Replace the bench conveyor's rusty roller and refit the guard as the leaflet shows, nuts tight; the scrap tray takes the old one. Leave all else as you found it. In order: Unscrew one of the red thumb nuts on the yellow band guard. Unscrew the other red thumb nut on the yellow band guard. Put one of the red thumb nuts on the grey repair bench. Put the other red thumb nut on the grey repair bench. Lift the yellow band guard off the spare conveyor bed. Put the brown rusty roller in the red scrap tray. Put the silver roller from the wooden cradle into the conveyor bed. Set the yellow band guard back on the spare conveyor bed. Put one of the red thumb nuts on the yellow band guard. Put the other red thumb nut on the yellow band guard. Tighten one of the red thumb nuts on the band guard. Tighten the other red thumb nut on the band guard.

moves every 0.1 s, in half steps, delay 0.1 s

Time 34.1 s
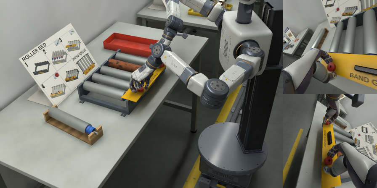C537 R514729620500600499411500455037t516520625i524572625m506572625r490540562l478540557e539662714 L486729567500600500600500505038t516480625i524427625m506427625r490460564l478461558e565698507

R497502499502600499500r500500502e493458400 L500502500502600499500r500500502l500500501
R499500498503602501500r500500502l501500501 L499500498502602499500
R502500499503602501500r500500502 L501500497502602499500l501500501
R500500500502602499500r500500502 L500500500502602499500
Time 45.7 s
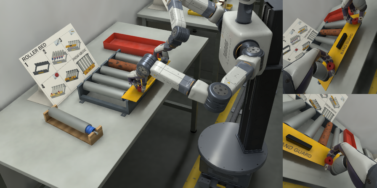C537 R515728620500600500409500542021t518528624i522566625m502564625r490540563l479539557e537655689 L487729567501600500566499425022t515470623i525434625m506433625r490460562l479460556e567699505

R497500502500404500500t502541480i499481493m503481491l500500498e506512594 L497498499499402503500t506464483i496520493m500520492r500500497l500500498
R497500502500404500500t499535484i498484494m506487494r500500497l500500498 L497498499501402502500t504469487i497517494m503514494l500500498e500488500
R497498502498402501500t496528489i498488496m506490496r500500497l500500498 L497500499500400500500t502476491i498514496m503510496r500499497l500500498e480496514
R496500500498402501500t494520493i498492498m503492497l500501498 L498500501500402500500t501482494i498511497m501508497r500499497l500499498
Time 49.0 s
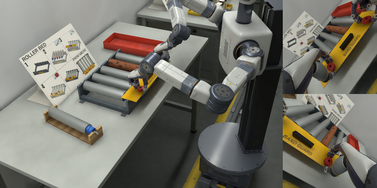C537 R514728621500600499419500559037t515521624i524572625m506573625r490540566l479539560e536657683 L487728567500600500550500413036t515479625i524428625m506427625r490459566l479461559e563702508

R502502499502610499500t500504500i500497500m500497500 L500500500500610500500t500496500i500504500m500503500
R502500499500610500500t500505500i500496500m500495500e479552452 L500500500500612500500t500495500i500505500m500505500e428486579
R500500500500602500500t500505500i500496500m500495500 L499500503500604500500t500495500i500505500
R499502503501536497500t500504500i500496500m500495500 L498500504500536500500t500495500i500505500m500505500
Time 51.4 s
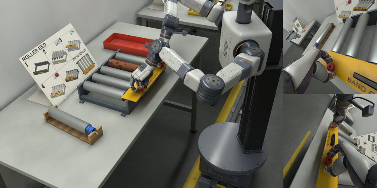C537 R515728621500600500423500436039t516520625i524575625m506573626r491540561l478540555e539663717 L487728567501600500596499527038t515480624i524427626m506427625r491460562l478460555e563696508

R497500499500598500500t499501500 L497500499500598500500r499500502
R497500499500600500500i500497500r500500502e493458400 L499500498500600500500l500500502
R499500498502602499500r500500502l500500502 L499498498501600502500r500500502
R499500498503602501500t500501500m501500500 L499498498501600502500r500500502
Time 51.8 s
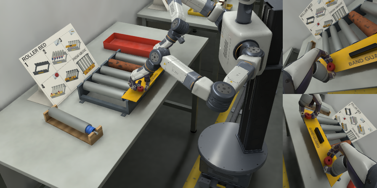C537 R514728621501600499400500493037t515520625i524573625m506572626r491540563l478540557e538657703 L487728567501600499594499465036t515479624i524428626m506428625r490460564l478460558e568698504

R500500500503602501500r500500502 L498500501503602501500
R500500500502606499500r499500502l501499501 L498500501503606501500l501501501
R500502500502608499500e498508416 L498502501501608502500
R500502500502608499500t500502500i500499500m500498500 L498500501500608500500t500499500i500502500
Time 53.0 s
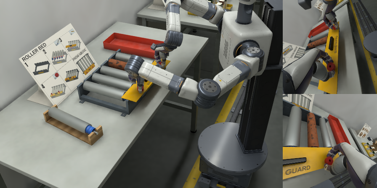C537 R514729620500600500440500580022t518528624i524565624m506566625r490540564l479539558e537656680 L486729567500600500522500403023t514472624i524435626m506434625r490460564l479461558e561701510

R499498505500396500500i497482494r500500497l501500497 L501498502499394503500t506468487i496518493m499515493r500500497l501499497e553482456
R500498504500400500500t500537483i497485495m498480491 L501498502499400503500t506473490i496514495m500512495
R499498505500402500500t498531488i497488497m499484494r500500497l500500498 L501498502501402502500t505479493i497511496m501508496r500500497l500500498
R499498505498402501500t497525491i498490497m499487495r500501497l500500498e509522603 L499498503500402500500t504484495i498509497m501506497r500499497l500500498
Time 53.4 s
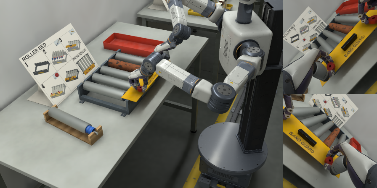C537 R515729620500600500403500525022t519528624i524564624m507566625r490540561l479539555e537656693 L487729567500600500578500438022t514472624i524434625m505434625r490460561l479460555e569698504

R499498505498400501500t496518494i498494498m499490496l500501498 L499498503498400501500t504487496i498508497m501505498l500500498e478496515
R497498506500400500500t495514496i499496499m500492497r500501498l500501498 L499498503498400501500t504486496i498511497m500508497r500499498l500499498
R497500506500402500500t495510497i499497499m500494498e514538580 L498498501498402501500t503484495i498512497m500509497
R496498505498406501500t498505499i500498500m500497499l501500500 L498496501498406501500t501492498i499505499m500504499
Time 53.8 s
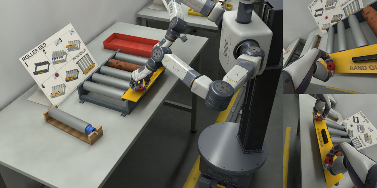C537 R515728620501600501415501447024t518527624i524565625m506566626r490541558l479540552e539663717 L487729567500600501599500514024t516472624i524433625m506434624r490459558l479460552e563696508

R496498505497414499500t501500500i500499500m499500500r500500501l500499501 L498496501497414499500t499500500i500499500m500499500r500500501l500501501e446482554
R495498503497428499500t500498500i500502500m500502500 L498498501497428499500t499502500i500497500m500497500
R495498503498486501500t499496500i500504500m500504500 L498498501497484499500t500504500i500495500m500495500
R498500501498546501500t497494500i500506500m500506500r500500502l500500502 L500498500497546499500i500495500m500495500
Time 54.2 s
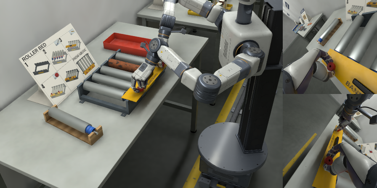C537 R514728621500600500455500410028t519525624i524568625m506568626r490540558l478539553e539670723 L486728568500600501577500564028t514475624i524431625m506431625r490459558l478461553e555694516

R503500498500576500500t497495500i499506500m500504500l500500503 L502498496500578500500i500497500m500497500
R502498496500588500500t498498500i500503500r500501504l501500503 L502500496500588500500t500502500m500499500r500500502l501500502e551508452
R499500498500594500500t498500500i500499500m500500499r500500504 L500500500500594500500
R498502501500598500500t499501500i500498500l501500502 L498500501500598500500l500499504
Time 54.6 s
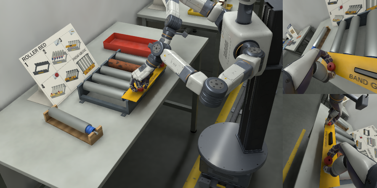C537 R515728620500600500419500441038t516520624i524574625m506573626r490541561l478539555e540663717 L487728567501600500598500520035t515477624i524427626m506427625r490459559l478461553e562696509

R500500500500600500500r500500502l500500502 L499500498501598502500r500500502l500500503
R499498498503600501500r500500502 L501500497503598501500l500500504
R499500498503600501500r500500502l500500502 L499500498503602501500r500500502
R499500498502600499500 L497500499501602502500r500500502
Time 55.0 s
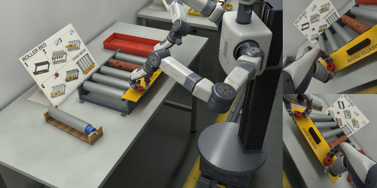C537 R514728621500600499401500511036t515521624i524572625m506573625r490541564l479539558e538655698 L487728567501600499587499450036t514478624i524427626m506428625r490459562l479461558e569700504

R500500500502604499500 L498500501501604502500e459512533
R502502499502606499500 L498500501500606500500r500500502
R502502499500610500500 L498500501500608500500r500500502
R502502499499610498500i500495500m500496500e479560452 L498502501500610500500t501496501i500506500m500504501
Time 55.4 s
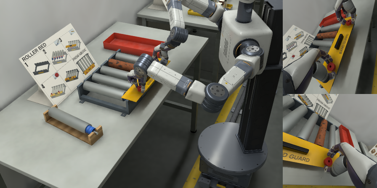C537 R514728621499600500444500583036t515521624i524572625m506573625r490541566l479539559e537655676 L487728567500600500518500402036t514478624i524427626m506428625r491459564l479461559e557703514

R500500500499610498500e473574469 L498500501500610500500e427480586
R499502503501586497500i500495500m500496500 L499498503499588498500t500496500i499506500m500505500
R500500500502542499500i500496500m500496500 L501496502497544499500t500497500i499502500
Rm500496500 Lt501480494i498510497m500509496r500500499l500500499
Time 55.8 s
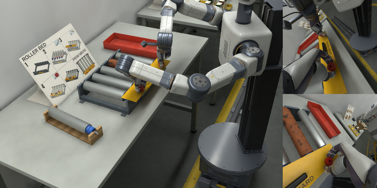C537 R514728621500600500505500600032t515521624i524567625m506569625r490541566l479539559e533665671 L486728568500600501455501411029t515476625i524432626m506432626r491459565l479461559e547700526

Rt500506499i500498499m500499499 Lt504461484i498518494m499517493r500500497l500500497
R500500500t501523494i499490497m500492497r500500498l500500499 Lt507453476i497523491m499521490
Rt504539485i497481493m499483492r500500497l501500497 Lt506457478i497522491m499519491r499500497l501499497
R501498502500496500500t505542480i497478491m499480490 L501498502500496500500t505460481i497521492m499518492r499500497l501499498
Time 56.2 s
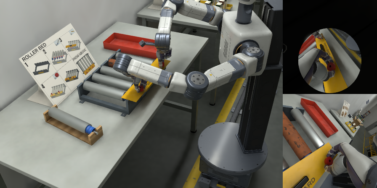C537 R514728620500600500509500600024t515526624i524564625m506566624r490541565l479539559e533666671 L486728567500600500451500413022t515472624i523435625m506435624r491459563l478460557e546700528

R501498502500460500500t505541480r500500497l501501497 L501498502500460500500t505464485i498519494m499516494l501499498
R501498502500416500500t505544477i496476490m500477489r500500497e511466524 L501498502498416501500t504470488i498516495m500513495r500499497l500500498e553514428
R501498502500394500500l500500498 L503498501498392501500t503475491i498513496m501510496l500500498
R502498503500390500500t504540481i495480493m499480492r500500497l500500498e510468557 L503500501500390500500t502482494i498510497m501507497r500499497l500500498
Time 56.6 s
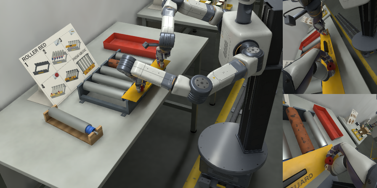C537 R514728620500600500470500595022t516527624i525562624m509566624r490541561l479540555e534661676 L486728567500600499489499401022t515472624i524434625m505435625r490459559l479459554e555702516

R499498503500392500500t503534486i496485495m496483494l500500498 L501500502500392500500t502487496i499507498m501505498l500499498
R500500504500394500500t503527490i496489496m496487495r499501497l500501498 L501500502501394502500t502489498i499506499m500504499r500499498l500499498e561484446
R500500504500398500500t501519494i498492497m498491497l500501498 L501498502501398502500t503486497i498508498m500507498
R500498504500402500500t500511497i498496498m499495498r500501498l500501498 L501498502500402500500t504480494i498511497m500509497r500499499
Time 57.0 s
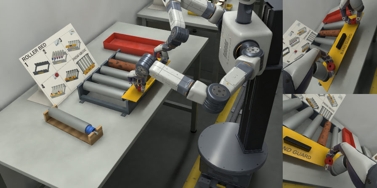C537 R514728620500600500411500546023t517526624i524563625m506565625r490541558l479540553e535658691 L487728567500600500563500422024t514473624i524434626m506434625r490458557l478458551e567700505

R500498504500402500500t498508498i499496499m500497499r500501498 L500498500500402500500t504478493i498513496m500511496
R500498504498400501500t497509498l500501499e511524600 L500498500498400501500t504479493i498512496
R500498504498398501500t498515496i499492498m500494498r500501500l500501500 L501498502498398501500e473492520
R499496503500400500500t499526491i498486495m500488495l500500501 L499496503498400501500t504480494
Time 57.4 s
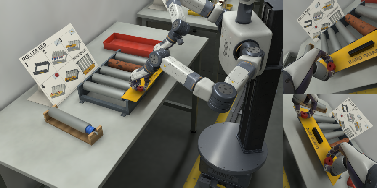C537 R514728620500600500403500474025t518525624i524565625m506566625r490542556l478542551e537663711 L487728567500600500599500484023t514472624i524434625m506434625r490457556l478458551e567697505

R499496503500402500500t500536485i497480492m499483492 L498496501498400501500
R498496504497408499500 L500494500497406499500t504478493e443482554
R498494504497412499500t501536485i496480493m500482492 L501494502497412499500
R497494502496434500500t501534486i496481493m500483493l500500499 L500494500497434499500
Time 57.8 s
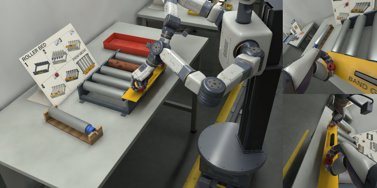C537 R515728620500600501437501422022t517527624i525564625m505565624r490542557l478541552e538671721 L487728567500600501589500545023t515473624i524434625m506434625r490457556l478458551e558696512

R497494502496468500500t500530489i496483495m500485494r499501499 L500494500498466501500
R497494502498492501500t499524492i497487496m500489496
Rt497517495i497489497m501491497
R497496502t496512497i498492498m501494498
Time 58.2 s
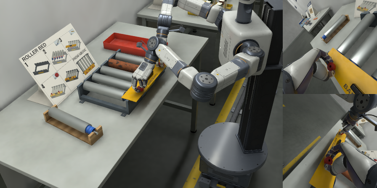C537 R515728620500600500463500407023t517527624i525564626m506565625r490543556l478541551e538676724 L487728567499600500572500570023t515473624i524434625m506434625r490457556l478458551e553695518

R501500502500500500500t496511497m500494498 L501500502500500500500
hold
hold
Rt499511497
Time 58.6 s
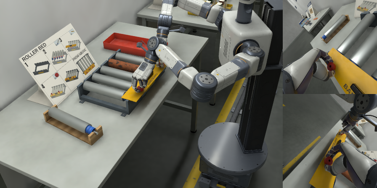C537 R515728620499600500463500407024t515526624i525564626m506566626r489543556l478541551e537676724 L487728567499600500572500570023t515473624i524434625m506435625r490457556l478458551e553695518

R501500502500500500500
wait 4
R498498501499536498500t500506499i499496499m500497499 L501498502499534498500t502489497i499506498m500505498
R497498502501568497500t500499500i500499500m500499500 L498496501499566498500t500501500i500501500m500501500
R497498502502584499500t500498500i500502500m500502500e496466470 L500496500500584500500t500502500i500498500m500498500
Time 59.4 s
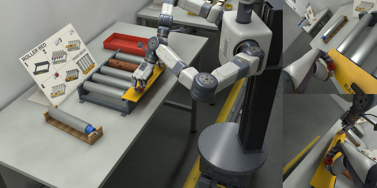C537 R515728620500600500455500411024t515526624i525564626m506566626r489543556l478541551e538675724 L487728567500600500578500563024t515473624i524434625m506434625r490457556l478458551e554695516

R496500505500592500500t500496500i500504500m500504500 L501498502501590502500t499504500i500496500m500496500
R498500504500600500500t500495500i499509500m500506500r500499502l500500501 L499500503501598502500t499505500i500494500m500494500r500501502l500501501
R500500500501600502500t500496500i499508499r500500504l501497503 L500502500502600499500m500494500r500501504l500501503e543512463
R500502496501600502500t500499500i499504499m500502499r500499505l501498505 L501502497502600499500t500502500i500498500m500497500
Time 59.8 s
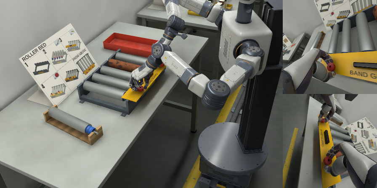C537 R514728621501600500409501458033t515522624i525570626m506571626r490543556l478541551e536667715 L486728568500600499600500501032t515477624i524430625m506430625r490458557l478459551e565698507

R501502497502600499500t500501500i499500499r501497505l501499503e492466398 L501502497503598501500r500501507l501502506
R500502500502602499500r501497504l501500502 L499502498503600501500m500501500r500501505l500500503
R500502500502600499500i500499500r500498503l500501503 L499502498502600499500r500501505l500500503
R500502500502604499500r500500502e498496409 L500502500500604500500t500499500l500500502
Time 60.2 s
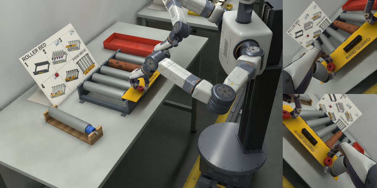C537 R514728621500600499408500539037t515521624i523573625m506572625r490540563l479539555e534660690 L487728567500600500568500427037t515479624i524428625m506427625r490460564l478460557e566702506

R500504500502606499500r500500502l500500503e511482411 L498502501500606500500l501501503
R502502499502608499500t500501500r500501502l501499502e514484420 L498500501500608500500t500498500i500502500l501501502
R501498497500608500500t501500500i500496500m500496500e493526444 L500498500500610500500t500495500i500505500m500504500
R499500498499608498500t501500500e477558467 L500500500500610500500t500495500i500505500
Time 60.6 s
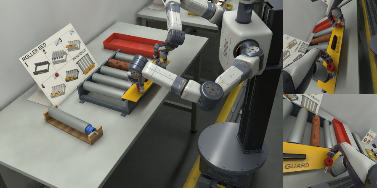C537 R514728621500600500455500589036t515521624i524573625m506572625r490540565l479539559e536658676 L487728567500600500506500400035t515478624i524428625m506428625r490460566l479461560e556703514

R499504503499552498500t500499500i500496500m500496500 L499502503500552500500t500495500i500505500m500504500
R501502502500466500500i500496500m500496500e503488510 L499500503497466499500t499500500i500504500m500504500
R505496497500408500500i500496500m500496500e514462531 L505498497497408499500t500488497i499505499m500504499l500500499
R505496497500392500500t500502500i499500500m500501500 L505496497500392500500t503468489i498514495m500512495r500500497l500500498
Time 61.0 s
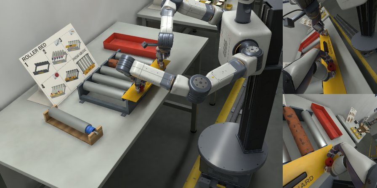C537 R514729621500600500476500597031t515521624i524567625m506567625r490540566l479539559e534661675 L486728568500600500483500401027t514476625i524434626m506433625r490460566l479461560e554702517

R501500502500392500500t501517497i499494499m500494498r500500499l500500499 L500500500500390500500t507454477i496522491m499520490l501500497
R497500502500394500500t503534489i498485495m499486494r500500497l500500498 L499500503500392500500t508458479i497522491r500500497e564490442
R498498501500396500500t506547476i497476490m499477489l501500497 L499498503501396502500t508460481r500500497l501499497
R499498503500398500500t505548474i497476490r500500497 L498498501501398502500t507462483i497521493m500519492r500500497
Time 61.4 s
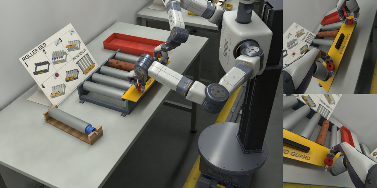C537 R514728620500600500419500558025t516525624i523565625m506565624r490540565l479539558e535658685 L487728567501600499551499414022t514471624i524435625m505434624r490460563l479461557e564702507

R499498503498400501500t505548474i497474489m499477488r500500497l501501497e509512596 L499496503500400500500t506469487i496517494m500515494r500500497l500500498
R498496501497400499500t503545476i497475490m498478489r500500497 L499496503498398501500t505474491i496514496m500512496r500500497l500500498
R498496501499400498500t502541480i494480492m498481491r500500497l500500498 L499498503498398501500t503481494i498511497m500508497l500500498
R498496501500402500500t502534486i492486495m498484493r500500497l500500498 L498498501500400500500t503485496i498509498m500506498r500499497l500499498
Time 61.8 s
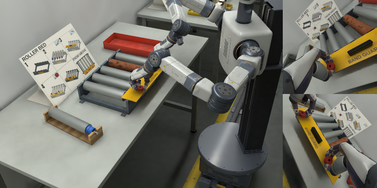C537 R515728620501600500403501478021t517528624i528563625m505564624r490540561l479540555e537663710 L487728567500600500598500480023t515472624i524434626m506434625r490460559l479460554e567698505

R498496504498402501500t501526491i496488496m501488495l500500498 L498498501500400500500t502489497i499507498m500505498l500499498
R498498504497408499500t500517495i498491497m501491497r500501497l500501498e510542561 L498498501498406501500i498508497m500506498
R497500502499414498500t499510498i498494499m501494499l500501498 L500500500497412499500t501486496i499510497r499499499l500499499
R497500502499430498500t499508498i498495498m501495498 L500498500497428499500t502478493i498513496m500510496r499498499e455484549
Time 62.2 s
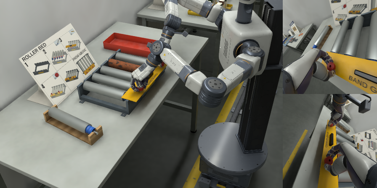C537 R515727620499600501435500424023t516527624i525565625m505565625r491540558l479540552e538670721 L487728567499600501591500542024t516473624i524434625m506434625r491459557l479459552e559696512

R497500502496460498500t499509498i498494499m500493498r499501499l500501499 L500500500497460499500t503470489i498516495m500513495
Rt499512497i498493498m500492497 L500500500499486498500t503467487i497518494m500515494
Rt500520494i498489497m500488495r499502500 Lt503472490i498515495m500512495r500499499
R498500501t501529489i497484494m500484492 L500500500499500498500t502478493i498512496m500509496
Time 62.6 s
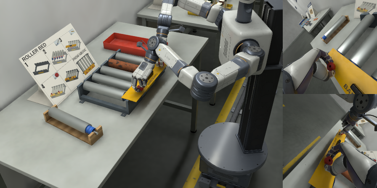C537 R514727620499600499463499407024t516526624i524565625m506566626r490541556l478541551e538676725 L487727567499600500572500570023t516472624i524435625m506435624r490458556l478459551e553694518

R498496501m500484493r500501500 L501496502t501481494i498511497m500508497e499488503
R498482501t501529489 L501480502t501482495i498510497m500507498e503472501
R499468503502502499500t501530488i497484494 L497468495500502500500t501483495e504466500
R503466510502510499500t501529489i497485495 L486466480500508500500t501484496i498509498m500507498e511472491
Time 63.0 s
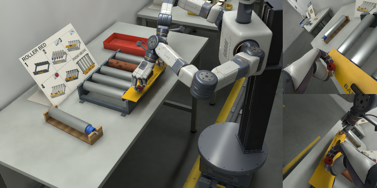C537 R514725621500600499463500407022t516527624i524564625m506565625r490543556l478541551e538674725 L486725567500600500572500570023t516473624i524434625m506434625r490457556l478459551e553689518

R506474515500520500500t501526491i497486496m500486495 L475474464499514498500
R507486519500530500500t501523492i498488496m500488495 L465486451500518500500
R508494521500536500500t500520494i498489497m500489496 L458496443500522500500t501485496m500506497
R509500523500538500500t500517495i498491497m501490496 L455502438500524500500t501484495i498510497m500507497
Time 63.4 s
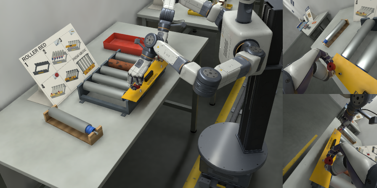C537 R515720624500600500448500415023t516527624i524565625m506565625r490543556l478541551e542669727 L481720559500600500579500561024t516473624i524434626m506434625r490457556l478459551e557688514

R509500523500536500500t500514496i498492498m501492497 L456502440500524500500t502482495
R508500526502536499500t500513497e516476507 L456502440500524500500t502480494i498511496m500508497
R508500526502538499500t500515496e515474503 L456504440499524503500t502476492i498513496m500510496
R509500523500538500500t501521493i498489496m500489495e513478502 L458510443499524503500t502475492i498514496m500511496
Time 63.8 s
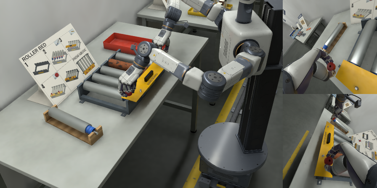C537 R517720629500600500429500430024t515526624i524564625m506565625r490543556l478541551e544666729 L472721548501600500588499548024t516473624i524434625m506434625r490457556l478459551e560690512

R510502525500538500500t501523493m500488495 L463518448500524500500t502473490i498515495m500512495
R510502525500536500500t502525492i498488496m500487495 L468530456500520500500t502474491
R508500526502536499500t502528490i497487496m499486494 L473546465500514500500i498514495
R508500526502536499500t502529490 L482560476t503476492m500511496
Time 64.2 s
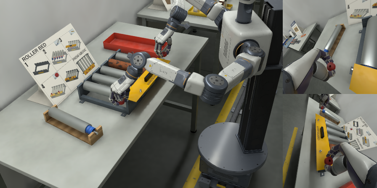C537 R519721635500600499410500455023t515526624i524564625m506565625r490543556l478541551e547661729 L463726535501600499595499531023t515473624i524435625m506434624r490457556l478459551e561694510

R510500525500538500500t502528490 L489570485501502502500t503477492i497512496m500510496
R510500525500538500500t502526491 L496574493t502485496i498508498m500506498
R510500525502536499500t502524492i498487496m501487494e505478488 L499570498
R510502525502538499500t501522493i498488496m501488495e504478486 L500566500
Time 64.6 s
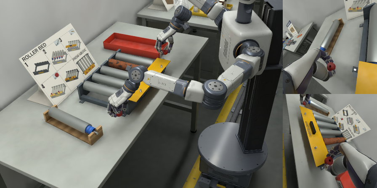C537 R521720639500600499402500479023t515527624i523564625m505565625r490543556l478541551e548659728 L461739532501600500596499529023t516473624i524435625m506434625r490457556l478459551e562699509

R510502525500538500500t501520494i498489497e504480486 L500556500
R510502525500536500500t501519494i498490497m500490496 L500540500
R510500525502536499500 L501522502t501490498i499506499m500504499
R509502523502538499500t500518495 L501510502t500498500i500501500m500501500
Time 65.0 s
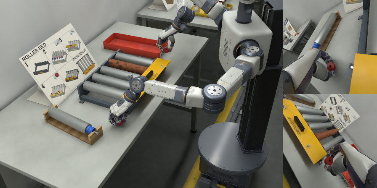C537 R523721646500600499400500510023t515526624i523564625m506565625r490543556l478541551e549654725 L461751532501600500596500529024t516473624i524434625m506434625r490457556l478459551e562704509

R507504519500538500500t501519495 L500504500t500501500i500498500m500499500
R507506519500536500500t501523493i498488496m501488495 Lt500503500i500496500m500496500
R507506519502536499500t501524492 L500500500t500506500i500493500m500493500r500501501l500500501
R506508518502536499500 L500496500t500509500i499492500m500490500r500502504l500500503
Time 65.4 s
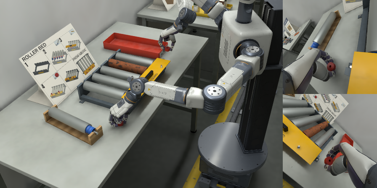C537 R525722650500600499407500537023t515526624i523564625m506565625r490543556l478541551e548652721 L461752532500600500596500529030t516476625i524431626m506431625r490457556l478459551e562704509

R506508518502538499500e497488479 Lt500506500m500494500l500501503
R506510515500538500500e497490479 Lt500502500m500498500r500501507l501502505
R506516515500534500500e493498483 Lr500501505l500501503
R509540523502524499500e486512496 Lr500501504l500500503
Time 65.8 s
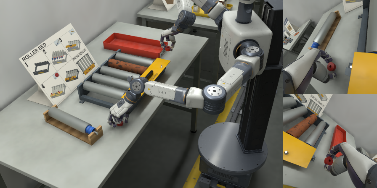C537 R526724654500600499421500561023t515526624i523564625m506565625r490543556l478541551e547651717 L461751532500600500596500529043t516482625i524424626m506424625r490459562l478460556e562704509

R509566527502514499500t501523493e480524502 Li500501500r500500502l500500502
R505588520500506500500e471538494 Lr500500502
R502594508e465544483
R501582502t501521494i498490497m500489496 Ll501500501
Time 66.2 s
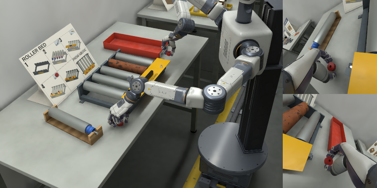C537 R527737658500600500427500568023t515526624i523564625m506565625r490543556l478541551e543656716 L461751533500600500596500529042t516482625i523425626m506425625r490460565l478460558e562704509

R502560499t501520494
R502540499m500490496
R500522500t501513496i499494498m500493497 Ll500501501
R500510500t500503500i500498500m500498500 Lt499500500
